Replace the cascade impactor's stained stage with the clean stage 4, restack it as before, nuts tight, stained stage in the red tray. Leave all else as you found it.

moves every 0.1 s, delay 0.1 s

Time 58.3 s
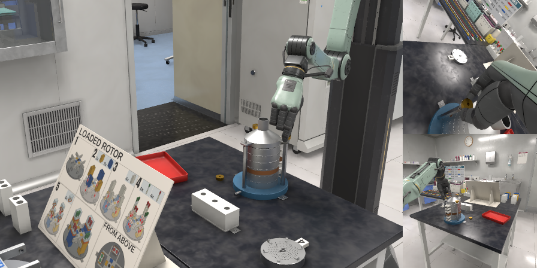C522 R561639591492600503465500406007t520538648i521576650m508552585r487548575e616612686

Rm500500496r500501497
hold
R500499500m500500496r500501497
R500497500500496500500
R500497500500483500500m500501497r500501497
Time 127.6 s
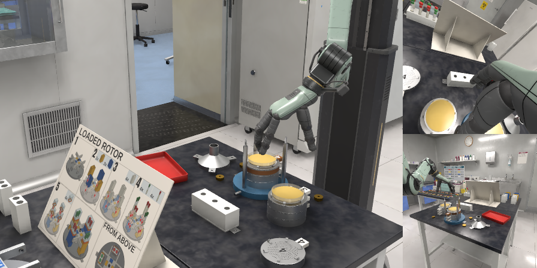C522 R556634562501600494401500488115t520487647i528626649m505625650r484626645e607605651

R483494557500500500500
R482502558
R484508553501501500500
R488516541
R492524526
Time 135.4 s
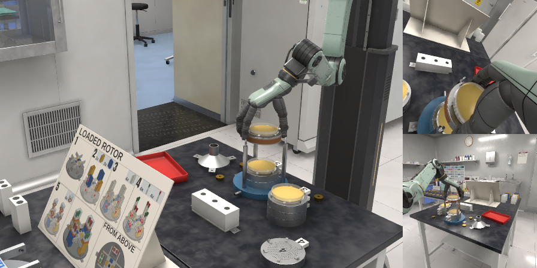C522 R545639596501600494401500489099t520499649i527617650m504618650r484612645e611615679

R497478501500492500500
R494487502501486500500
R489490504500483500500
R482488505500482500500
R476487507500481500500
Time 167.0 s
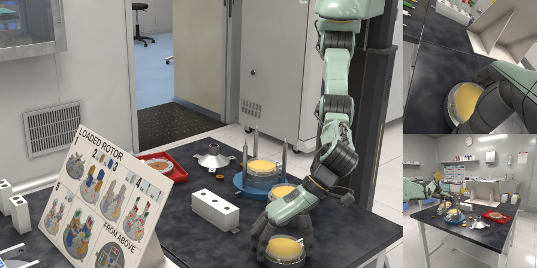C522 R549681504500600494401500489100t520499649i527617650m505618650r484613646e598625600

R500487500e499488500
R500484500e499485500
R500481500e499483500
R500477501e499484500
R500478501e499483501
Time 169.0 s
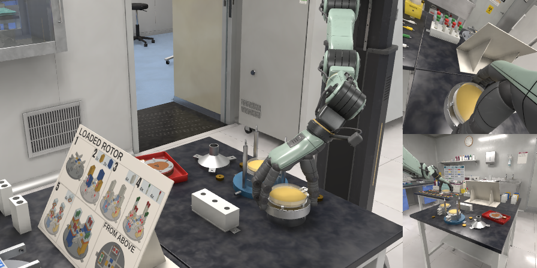C522 R549644504500600494401500489100t520499649i527617650m505618650r484613646e598590600

R500482500e500483500
R500485500e500484501
R500485500e500484501
R500482500e500484501
R500482501e500484501
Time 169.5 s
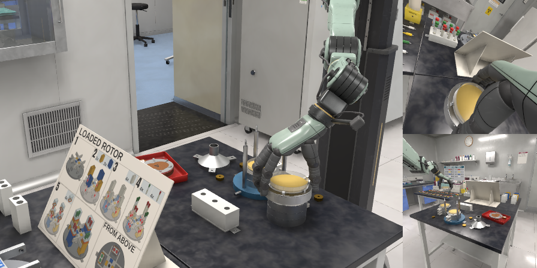C522 R549635504500600494401500489100t520499649i527617650m505618650r484613646e598581600

R500482501e500483501
R500483501t500524501i500482502m501492500e500482500
R500481500e500481500
R500482500e500482500
R500482500e500483500
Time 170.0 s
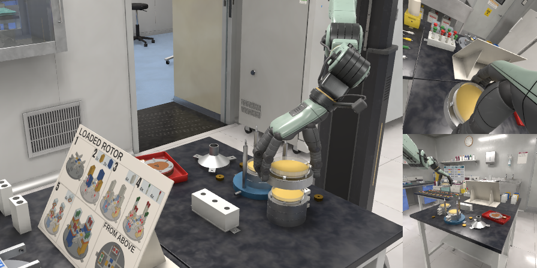C522 R549625504500600494401500489100t520499649i528617650m505618650r484613646e598571600

R501483501e500484500
R500481500e500482501
R500482500e499482500
R500483500e499483500
R500485501e500485501
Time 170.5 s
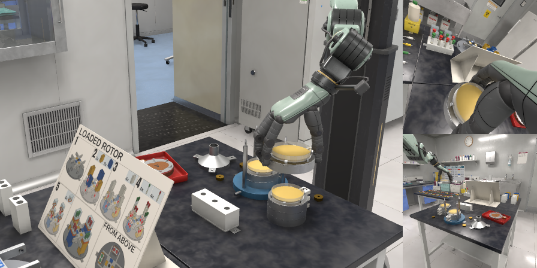C522 R549616504500600494401500489100t520499649i528617650m505618650r484613646e598562600

R500483501e500483501
R500480501e500480500
R500478500e500479500
R500479500e500481500
R500482500e500483500
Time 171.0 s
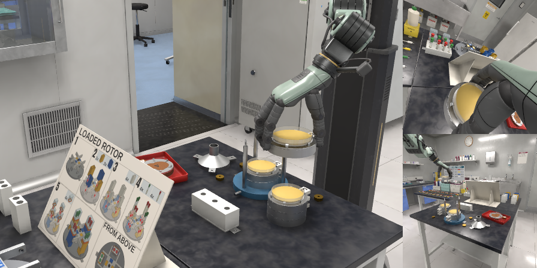C522 R549606504500600494401500489100t520499649i528617650m505618650r484613646e598552600

R500485500e500484500
R500489500e500485501
R500493501e500488501
hold
hold
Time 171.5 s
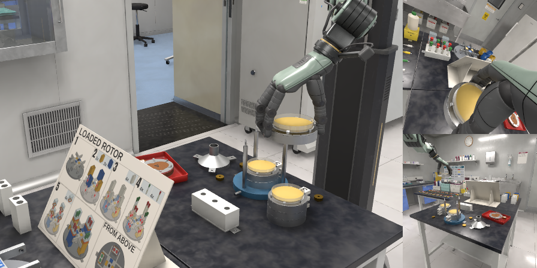C522 R549599504500600494401500489100t520499649i528617650m505618650r484613646e598544600

hold
hold
hold
R500500508
R500503515t501524501i498482502
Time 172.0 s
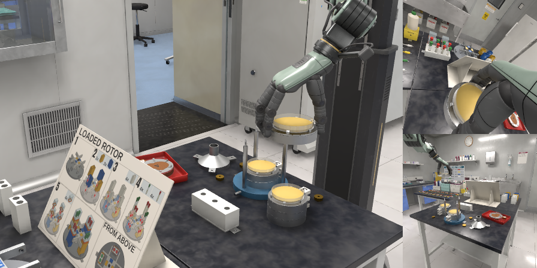C522 R549599504500600494401500489100t520499649i528617650m505618650r484613646e598544600

R499506520
R499506524
R499508528500500499500
R499509530
R498510534
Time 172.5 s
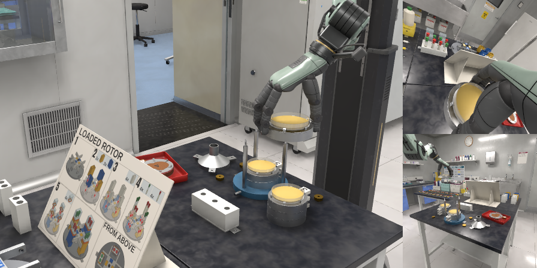C522 R549603516501600493401500489100t520499649i527617650m505618650r484613646e598565609

R498512539501500500500
R498514544
R498515547
R498515549
R499516550
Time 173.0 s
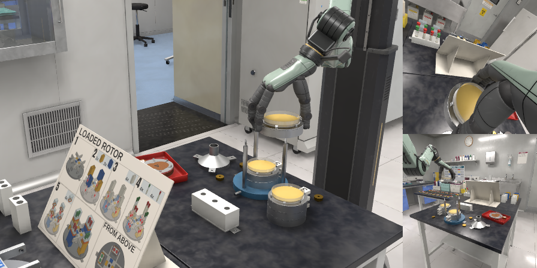C522 R548610538501600493401500488100t520499649i527617650m505618650r484613646e599587626

R498516550
R498516549
R498516548
R498516549
R498516549
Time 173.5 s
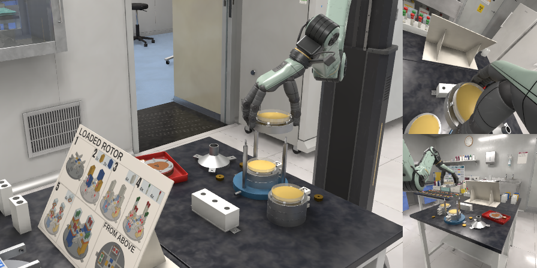C522 R547618565501600493401500488100t520499649i527617650m505618650r484613646e602603648

R498517549
R498519547
R498521545
R499525534
R500530517501500501500
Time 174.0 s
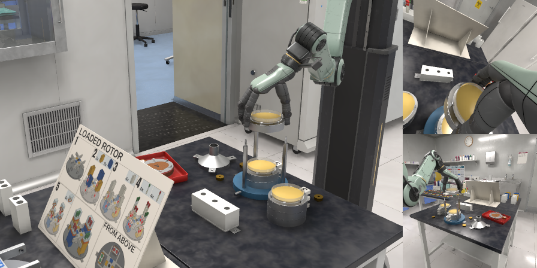C522 R545629591501600493401500488100t520499649i527617650m505618650r484613646e607613671

R500533505
R500534500
R500534500
R500533500
R501530501
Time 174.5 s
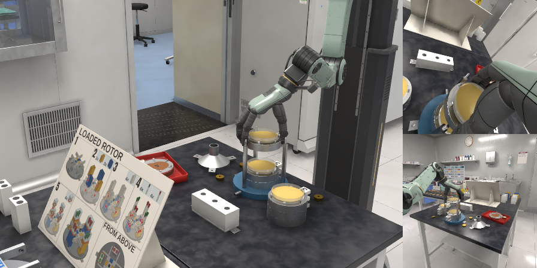C522 R545647596500600494401500488100t520499649i527617650m505618650r484613646e612615681

R501525500
R500517499
R500507500
hold
hold
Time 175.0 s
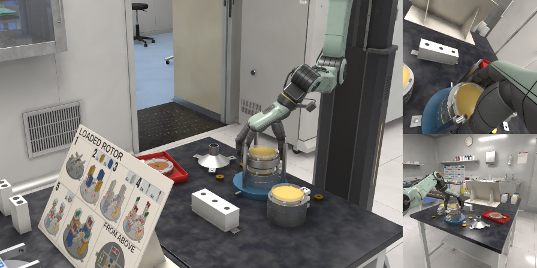C522 R545659596500600494401499488100t520499649i527617650m505618650r484613646e613616683

hold
R500501500
R499503500501500499500
R499504500503500499500
R499504500
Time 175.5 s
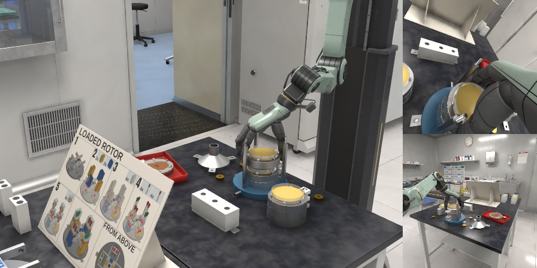C522 R545660596501600495401500488100t520499649i527617650m505618650r484613646e613616683

R500505500
R500505500
R500504500
R500504500
R500505500
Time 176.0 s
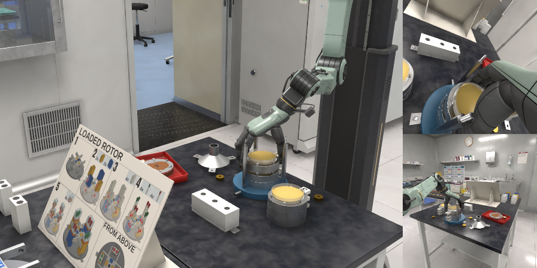C522 R545663596501600497401501488100t520499649i527617650m505618650r484613646e612615682

R500505500
R500504500
R500502500
hold
hold
